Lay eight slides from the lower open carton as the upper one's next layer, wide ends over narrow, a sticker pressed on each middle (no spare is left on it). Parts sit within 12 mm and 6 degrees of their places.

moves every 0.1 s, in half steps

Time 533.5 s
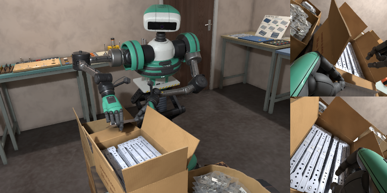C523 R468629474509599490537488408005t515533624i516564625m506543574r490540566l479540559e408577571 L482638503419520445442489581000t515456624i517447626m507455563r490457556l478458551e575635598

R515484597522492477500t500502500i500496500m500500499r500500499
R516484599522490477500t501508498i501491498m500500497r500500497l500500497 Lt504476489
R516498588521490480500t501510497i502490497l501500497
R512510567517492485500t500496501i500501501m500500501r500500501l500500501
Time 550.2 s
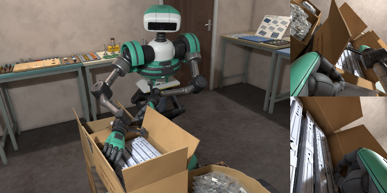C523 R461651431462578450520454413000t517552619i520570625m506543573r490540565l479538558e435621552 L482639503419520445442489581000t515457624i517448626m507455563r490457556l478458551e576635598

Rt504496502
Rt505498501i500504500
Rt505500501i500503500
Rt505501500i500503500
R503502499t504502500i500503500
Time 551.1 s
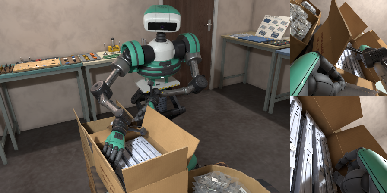C523 R461650431462578451520455413000t519554619i521579626m506543573r490540565l479538558e435621552 L482639503419521445442489581000t515457624i517448626m507455563r490457556l478458551e576635598

R500506500t498499500
R500508500t501500500
R498508499t503500500i501502499
Rt504498500i501502499
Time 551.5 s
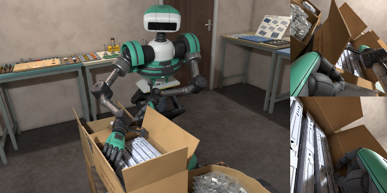C523 R461651431462578450520454413000t517554618i521581626m506543573r490540565l479538558e435621552 L482639504419520445442489581000t515457624i517448626m507455563r490457556l478458551e576635598

Rt504497501
Rt504494503i500503500
Rt504495503
Ri499501500
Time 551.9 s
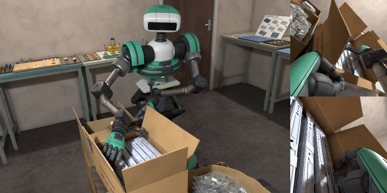C523 R461651431462578450520454413000t518555618i522583625m506543573r490540565l479538558e435621552 L482639504419520445442489581000t515457624i517448626m507455563r490457556l478458551e576635598

R500506500t504494503i498500500
R500508500t503493503
R500510500t503493504i498498501
Rt503492504
Rt503491504
R498512499t503490505i499500500
Rt504489505i500502500
Rt503489504i500502499
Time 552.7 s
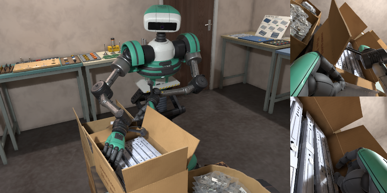C523 R461651431462577450520454414000t518554619i520582626m506543573r490540565l479538558e435621552 L483639504419520445442489581000t515457624i517448626m507455563r490457556l478458551e576635598

R498498499504500501500t503490504i501502500
R498480499508500501500t503491503i501502499
R500468500516502502500t502491503i501502499
R503462503524500505500t499498501
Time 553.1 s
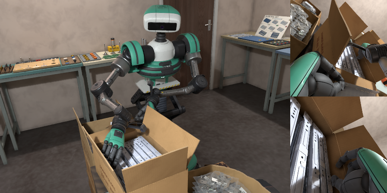C523 R461648431461580455520459411002t521546622i522583625m506543573r490540565l479538558e435619551 L482639503419521445442489581000t515457624i517448626m507455563r490457556l478458551e576635598

R506464507527500507500t498505498i500502500
R506470507526500506500t497507498i499499501
R505482504518500503500t498506498
Rt499503499
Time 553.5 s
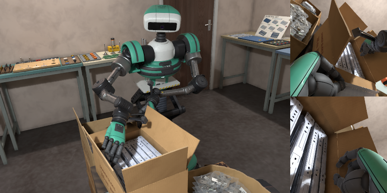C523 R462642433457585469522477405000t518552620i521583625m506543573r490540565l479538558e439615546 L482639503419520445442489581000t515457624i517448626m507455563r490457556l478458551e576635598

R500498500502500501500
hold
R501498503
R503502514505510493500
R503506529513520484500
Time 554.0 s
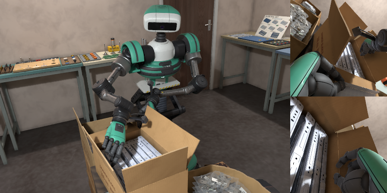C523 R462642433457585470521477405000t518553619i521583625m506543573r490540565l479538558e439615546 L482639503419521445442489581000t515457624i517448626m507455563r490457556l478458551e576635598

R504508538518526477500
R504510543519528475500
R506510543517530474500
R506510543517528474500e494500504
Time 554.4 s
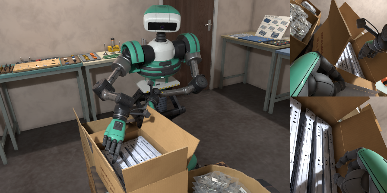C523 R463644443470595490496488401000t518553619i521583625m506543573r490540565l479538558e439616547 L482639503419520445442489581000t515457624i517448626m507455563r490457556l478458551e576635598

R504510543517526474500
R502506538514522476500
R500504526509516484500
R500502511505506493500
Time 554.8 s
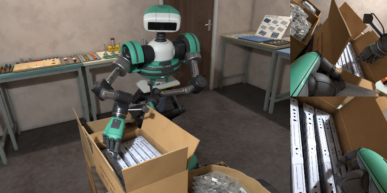C523 R464646451486599502480499402000t518553619i521583625m506543573r490540565l479538558e437616548 L482639503419521445442489581000t515457624i517448626m507455563r490457556l478458551e576635598

hold
hold
Rt501505497i500505500
Rt503510494i500501500
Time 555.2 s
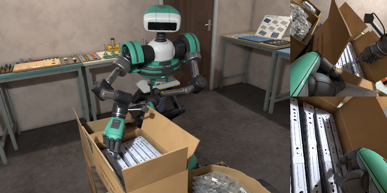C523 R465646451486599503479500402000t518553619i521584626m506543573r490540565l479538558e437616548 L482639503419521445442489581000t515457624i517448626m507455563r490457556l478458551e576635598

Rt502510494i500505500
Rt502509494i500505500
Rt502507495i501505500
Rt501505496i501505500
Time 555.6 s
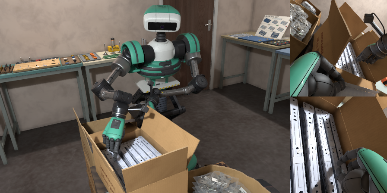C523 R465646451486599503479500402000t521564612i521590626m506543573r490540565l479538558e437616548 L482639503419521445442489581000t515457624i517448626m507455563r490457556l478458551e576635598

Ri501505499
Rt500502498i500505499
Rt500499500i500505499
Rt500497501i500505499
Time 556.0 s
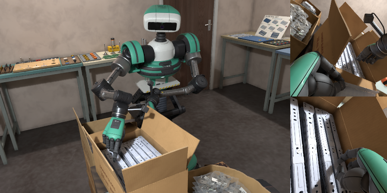C523 R465646451486599503479500402000t521567610i522595625m506543573r490540565l479538558e437616548 L482639503419521445442489581000t515457624i517448626m507455563r490457556l478458551e576635598

Ri500505499
Ri500505499
Ri499498501
Ri500505499
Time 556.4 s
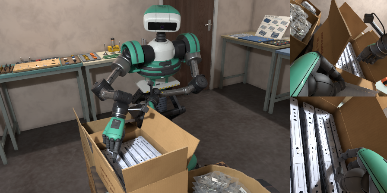C523 R465646451486599503479500402000t521564611i522601624m506543573r490540565l479538558e437616548 L482639503419521445442489581000t515457624i517448626m507455563r490457556l478458551e576635598

hold
hold
Ri501505499
Ri501505498
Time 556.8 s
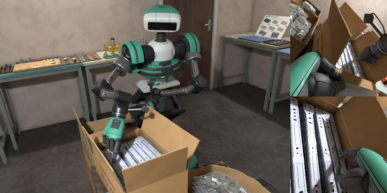C523 R465646451486599503479500402000t521564611i522607623m506543573r490540565l479538558e437616548 L482639503419521445442489581000t515457624i517448626m507455563r490457556l478458551e576635598

Ri501505498
Ri500505498
Ri500505498
Ri500505498
